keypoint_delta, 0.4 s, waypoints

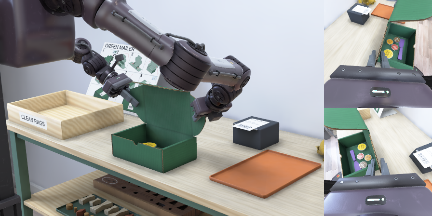R 99 479 1583, -33 59 74, 90 -3 43, 15. L -105 480 1789, 72 59 -36, -47 3 -88, 13. Base. Camera 631, -1 27 96, 100 4 0

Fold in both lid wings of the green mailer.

R499500499507499503493499497 L500500500502499506497499495 B500500500
